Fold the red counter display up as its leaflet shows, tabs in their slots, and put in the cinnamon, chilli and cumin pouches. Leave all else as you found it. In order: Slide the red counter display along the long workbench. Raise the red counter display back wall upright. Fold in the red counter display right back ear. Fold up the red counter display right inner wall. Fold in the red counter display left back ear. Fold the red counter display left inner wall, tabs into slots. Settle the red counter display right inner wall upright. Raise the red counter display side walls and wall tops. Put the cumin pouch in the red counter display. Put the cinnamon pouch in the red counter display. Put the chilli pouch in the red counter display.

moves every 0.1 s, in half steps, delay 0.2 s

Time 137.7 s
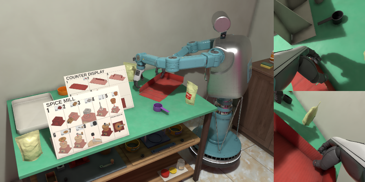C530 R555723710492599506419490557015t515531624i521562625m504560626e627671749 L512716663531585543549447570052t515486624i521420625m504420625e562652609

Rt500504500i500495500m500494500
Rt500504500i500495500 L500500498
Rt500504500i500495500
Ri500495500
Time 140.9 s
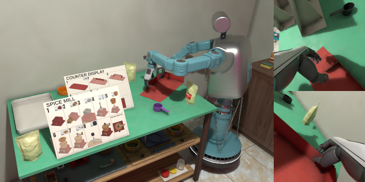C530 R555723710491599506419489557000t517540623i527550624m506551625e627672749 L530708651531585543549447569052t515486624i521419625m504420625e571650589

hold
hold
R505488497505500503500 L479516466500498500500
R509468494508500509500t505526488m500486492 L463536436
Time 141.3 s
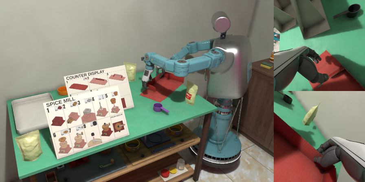C530 R555723710491599506419489557000t516541623i524551624m506551626e626672749 L527709647531585543549447569052t515486624i521419625m504420625e572650587

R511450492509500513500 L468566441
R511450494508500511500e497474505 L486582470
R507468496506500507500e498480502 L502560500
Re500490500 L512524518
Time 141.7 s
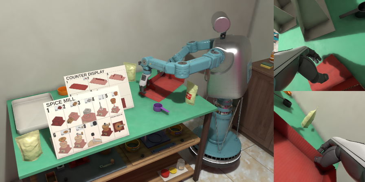C530 R556718709486599510419483556000t516540623i523551624m503551625e626670750 L522716638531585544548447570052t515486624i521419625m504420625e573652585

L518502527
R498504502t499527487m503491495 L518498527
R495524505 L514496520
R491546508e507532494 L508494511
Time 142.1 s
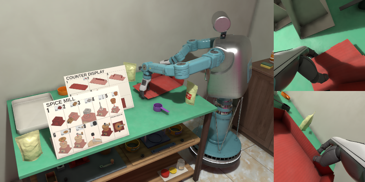C530 R557713708483598512420479556000t522540624i523552624m502547624e626667750 L523723640530585543548447570052t515486624i521419625m504420625e573653586

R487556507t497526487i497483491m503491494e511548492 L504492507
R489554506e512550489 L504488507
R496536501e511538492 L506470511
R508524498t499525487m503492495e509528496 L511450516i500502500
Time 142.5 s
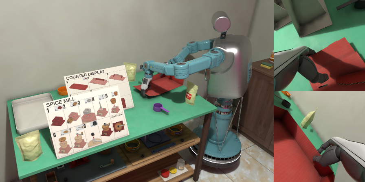C530 R555721710483598512420479556000t521541623i522552624m502548624e627673749 L525722642530585543548447570052t515486624i521419625m504420625e573653587

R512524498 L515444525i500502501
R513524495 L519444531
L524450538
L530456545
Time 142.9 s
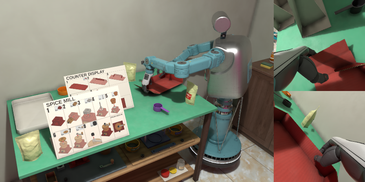C530 R555723709482598512420478556000t520545621i518555625m504551625e628678748 L528714646530585543548447570052t515486624i521420625m504419625e572651587

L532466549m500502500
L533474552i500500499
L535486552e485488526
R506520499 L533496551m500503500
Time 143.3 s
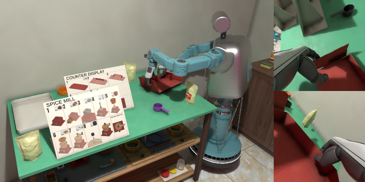C530 R556724709481597512420478556000t520546621i518556625m505553626e628678748 L534704654530585543548447570052t515486624i521420626m504418625e571649589

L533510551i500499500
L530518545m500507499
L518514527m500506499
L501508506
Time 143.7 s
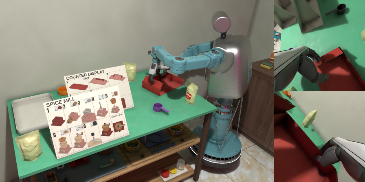C530 R556724708481597512420478556000t520546621i518556625m505553626e629678748 L541703664530585543549448570053t515486624i521420625m504417626e568648595

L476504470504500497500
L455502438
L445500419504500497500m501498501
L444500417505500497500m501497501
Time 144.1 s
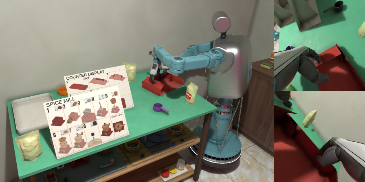C530 R556724709481597512420478556000t520546621i518556625m505553626e629678748 L542705666531585544548447570050t515486624i521420625m504424624e567649595

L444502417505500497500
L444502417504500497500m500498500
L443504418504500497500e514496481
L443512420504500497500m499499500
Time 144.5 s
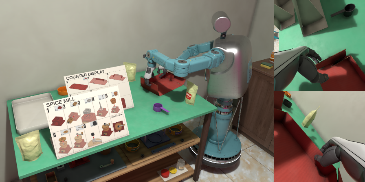C530 R556724709481597512420478556000t520547621i518556625m505553626e629678748 L530704649533582547547443568051t515486624i521420625m505421625e573650587

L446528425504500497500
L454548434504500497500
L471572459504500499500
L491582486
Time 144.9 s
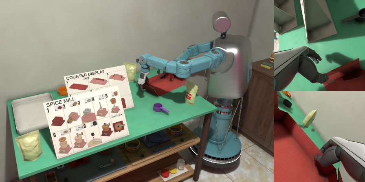C530 R556724709481597512420478556000t520547621i518556625m505553626e629678748 L519707632535580549546440566051t515486624i521420625m504420625e574650584

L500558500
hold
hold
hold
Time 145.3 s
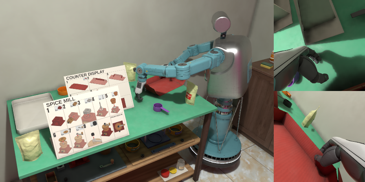C530 R556724709481597512420478556000t520547621i518556625m505553626e629678748 L516721627536579550545438564051t515486624i521420625m504420625e574654585

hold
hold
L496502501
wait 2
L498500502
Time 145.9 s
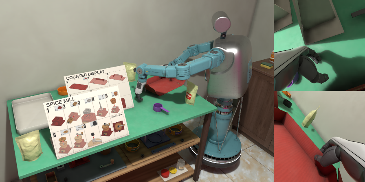C530 R556724709481597512420478556000t520547621i518556625m505553626e629678748 L516721627535579550545439565051t515486624i521420625m504420625e574654585

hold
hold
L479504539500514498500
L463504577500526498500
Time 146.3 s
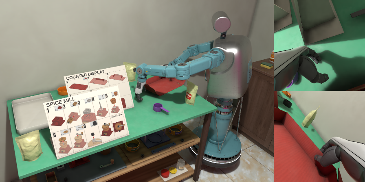C530 R556724709481597512420478556000t520547621i518556625m505553626e629678748 L515721627535579550545439565051t515486624i521420625m504420625e574654585

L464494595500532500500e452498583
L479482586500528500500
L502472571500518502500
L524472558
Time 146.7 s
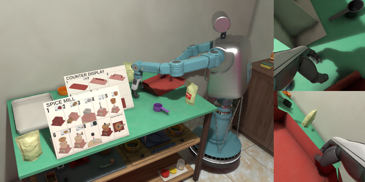C530 R556724709481598512420478556000t520547620i518556625m505553626e629678748 L510720642544579543556438556051t515486624i521420625m504420625e567655597

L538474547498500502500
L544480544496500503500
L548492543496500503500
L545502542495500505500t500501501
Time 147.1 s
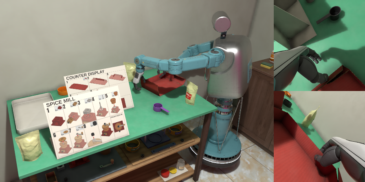C530 R556724709481597512420478556000t520547620i518556625m505553626e629678748 L516714653545580540559440553051t515486624i521420625m504420625e565652601

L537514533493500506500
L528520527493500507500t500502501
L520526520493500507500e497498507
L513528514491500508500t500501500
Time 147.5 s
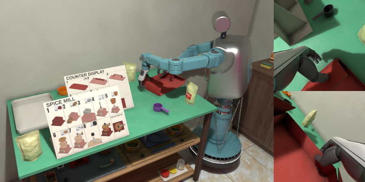C530 R556724709481597512420478556000t520547620i518556625m505553626e629678748 L524715661542583537562444556051t515486625i521420625m504420625e565652600

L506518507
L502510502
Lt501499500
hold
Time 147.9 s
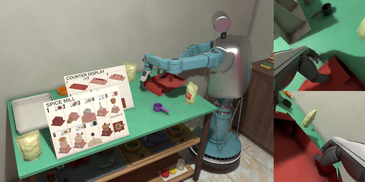C530 R556724709481598512420478556000t520547620i518556625m505553626e629678748 L526719663538586534564449558053t515488625i521420625m504420625e565652601

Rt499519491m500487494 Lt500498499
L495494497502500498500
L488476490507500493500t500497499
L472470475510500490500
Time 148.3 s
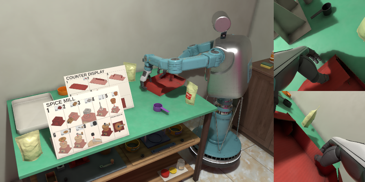C530 R556724709481598512420478556000t520547620i518556625m503553626e629678748 L527719663538586534564449558053t515488624i521420625m504420625e565652601

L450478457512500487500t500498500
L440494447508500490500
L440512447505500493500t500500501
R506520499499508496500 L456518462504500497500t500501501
